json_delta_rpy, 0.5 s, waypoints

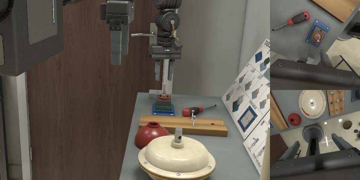R 361 -137 294, 0 0 -100, 0 -100 0, 110. L 458 344 124, 0 0 -100, -95 -30 0, 36. Base. Camera 475 -918 444, -9 95 -29, 99 11 4

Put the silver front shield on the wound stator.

{"right": {"position": {"x": 1.3, "y": 2.6, "z": -0.3}, "rotation": {"roll": -0.1, "pitch": 0.1, "yaw": 0.0}}, "left": {"position": {"x": -15.7, "y": 105.0, "z": -37.7}, "rotation": {"roll": -0.1, "pitch": -0.3, "yaw": 55.1}, "grip": 0.70}}
